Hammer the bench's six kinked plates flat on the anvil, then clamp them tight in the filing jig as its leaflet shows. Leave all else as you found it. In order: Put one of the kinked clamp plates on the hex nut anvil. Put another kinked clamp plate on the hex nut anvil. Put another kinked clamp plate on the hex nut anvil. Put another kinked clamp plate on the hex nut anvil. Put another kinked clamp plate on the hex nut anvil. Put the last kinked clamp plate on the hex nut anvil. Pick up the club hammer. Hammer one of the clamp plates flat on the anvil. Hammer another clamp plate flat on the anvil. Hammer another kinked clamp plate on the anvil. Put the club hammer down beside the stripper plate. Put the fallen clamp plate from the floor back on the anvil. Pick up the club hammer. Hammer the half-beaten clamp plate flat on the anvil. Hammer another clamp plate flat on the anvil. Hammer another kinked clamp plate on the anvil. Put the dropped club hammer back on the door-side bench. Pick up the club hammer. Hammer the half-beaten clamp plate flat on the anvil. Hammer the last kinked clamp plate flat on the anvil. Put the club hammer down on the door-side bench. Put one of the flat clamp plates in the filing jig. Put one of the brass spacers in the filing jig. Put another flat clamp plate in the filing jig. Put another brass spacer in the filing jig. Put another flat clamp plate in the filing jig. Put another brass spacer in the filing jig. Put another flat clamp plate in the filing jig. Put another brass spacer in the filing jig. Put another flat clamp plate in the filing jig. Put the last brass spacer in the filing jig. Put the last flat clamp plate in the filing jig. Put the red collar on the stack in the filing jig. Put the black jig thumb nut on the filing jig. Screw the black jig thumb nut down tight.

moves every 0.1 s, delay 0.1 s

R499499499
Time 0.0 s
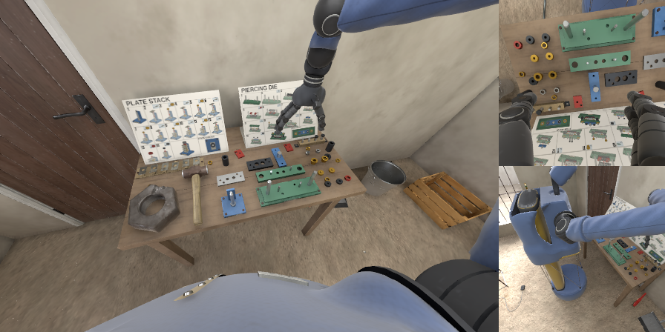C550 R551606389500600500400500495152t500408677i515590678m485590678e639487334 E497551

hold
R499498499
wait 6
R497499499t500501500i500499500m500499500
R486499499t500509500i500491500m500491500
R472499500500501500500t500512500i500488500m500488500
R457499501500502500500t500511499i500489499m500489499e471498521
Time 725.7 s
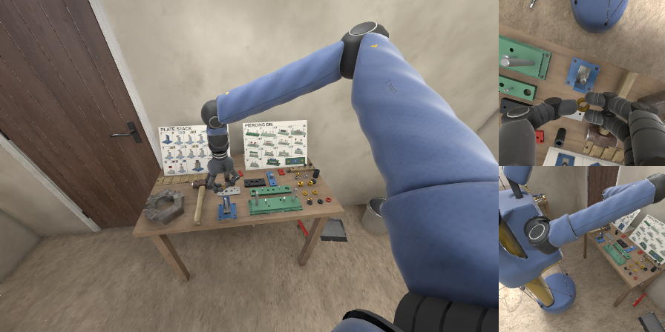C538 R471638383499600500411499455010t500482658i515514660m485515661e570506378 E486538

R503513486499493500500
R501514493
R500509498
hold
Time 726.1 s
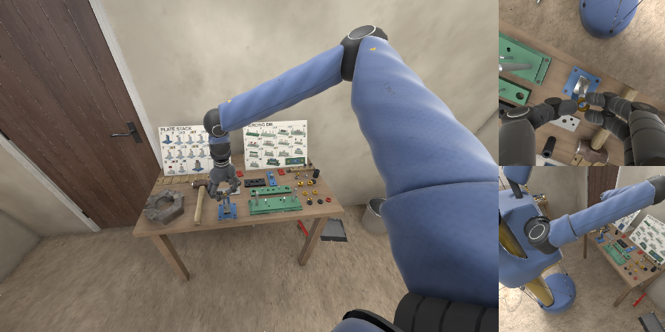C538 R473644380499600499414498450010t500482658i515514660m485515661e570509379 E486538

hold
hold
hold
hold
R499502500
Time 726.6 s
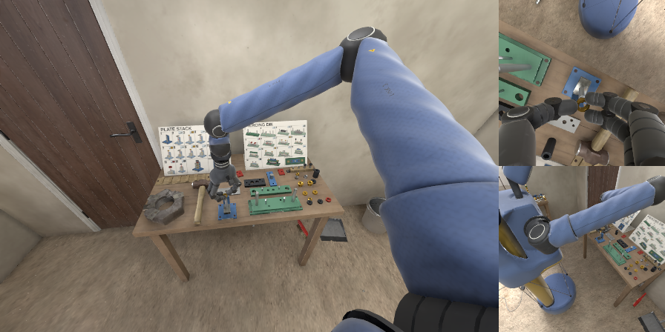C538 R473644380499600499414498450010t500482658i515514660m485515661e570509379 E486538

R500505500
R500509499
R500510499
R499511499
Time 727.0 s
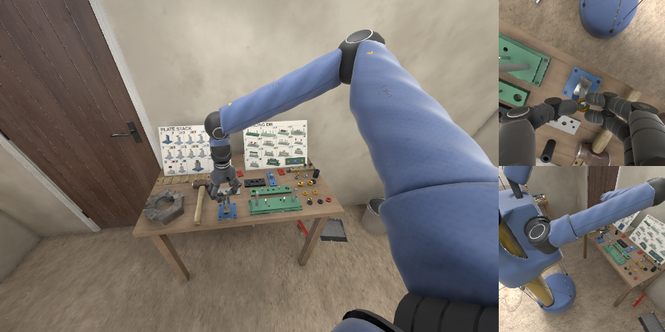C538 R473647380499600499413498450010t500482658i515514660m485515661e570512380 E486538

R499513499e497509503
R499520499e494512504
R500528499
R500532499
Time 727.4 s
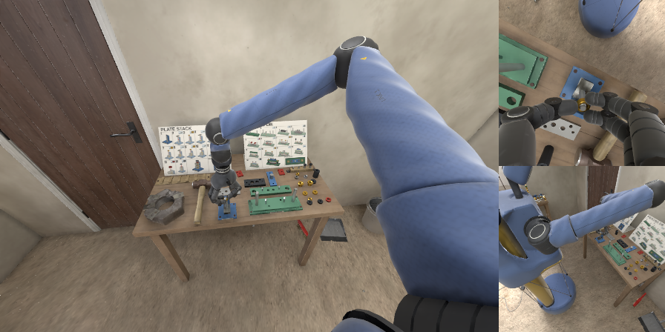C538 R473654380499600499413498450009t500482658i515514660m485513658e568516382 E486538

R499527499t500504499i500496498m500498500
R499515499i500495498
R499506499i500496498
R499501499i500495497
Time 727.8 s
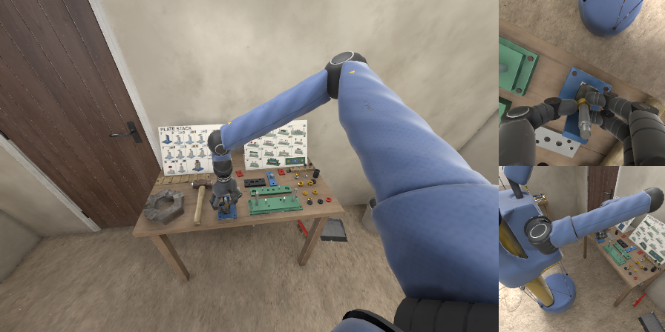C538 R473664380499600499414498450009t500482658i515514660m485513659e567522383 E486538

Ri500496498
Rt500503499m500498500
hold
Ri500497499m500499500
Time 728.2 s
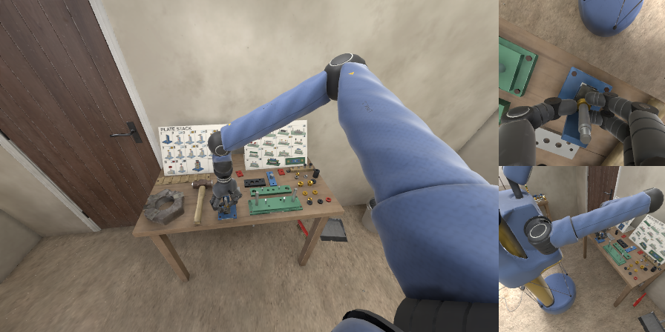C538 R473664380499600499414498450009t500482659i515514660m485513659e567522383 E486538

Rt500501500i500499500
Rt500499500i500501500m500501500
Rt500498500i500502500m500502500
Rt500497499i500503499m500504499
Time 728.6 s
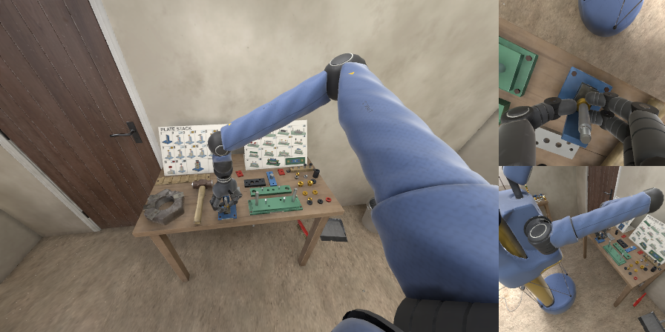C538 R473664380498600499414498450012t500480659i515515661m485514660e567522383 E486538

Rt500496499i500504499m500505499
Rt500489500i500513499m500512500
Rt500488500
Rt500493500i500507500m500508501
